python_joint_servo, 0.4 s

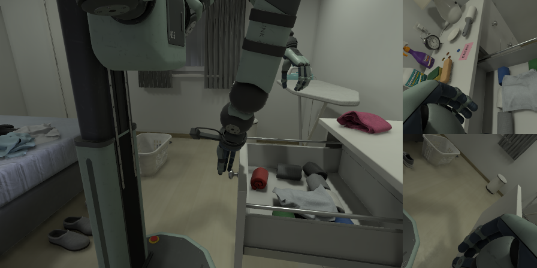R joints 100 4 9 121 -27 8 -99, 260 -54 779, -14 0 -99, -4 100 0, 6, tips 13 30 105, 17 49 105, 4 49 105, -10 49 102. L joints 144 27 13 122 1 -4 -55, 454 154 985, -7 1 -100, -70 71 6, 33, tips 12 -17 105, 17 -62 105, 3 -62 106, -10 -62 102. Torso joints 765. Base. Camera 320 -607 1066, -19 93 -32, 98 20 0
right.servo_j([1.754, 0.078, 0.153, 2.104, -0.477, 0.145, -1.722])
right.gripper.move(0.006)
right.move_thumb(0.013, 0.030, 0.105)
right.move_index(0.017, 0.049, 0.105)
right.move_middle(0.004, 0.049, 0.105)
right.move_ring(-0.010, 0.049, 0.102)
left.servo_j([2.505, 0.476, 0.232, 2.137, 0.023, -0.062, -0.965])
left.gripper.move(0.033)
left.move_thumb(0.012, -0.017, 0.105)
left.move_index(0.017, -0.062, 0.105)
left.move_middle(0.003, -0.062, 0.106)
left.move_ring(-0.010, -0.062, 0.102)
torso.move(0.765)
base.move(0.000, 0.000, 0.000)

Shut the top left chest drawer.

right.servo_j([1.696, 0.076, 0.149, 2.055, -0.483, 0.149, -1.735])
right.move_ring(-0.011, 0.050, 0.102)
left.servo_j([2.723, 0.535, 0.111, 2.232, 0.148, -0.134, -0.766])
left.gripper.move(0.032)
left.move_thumb(0.013, -0.017, 0.104)
left.move_middle(0.004, -0.062, 0.105)
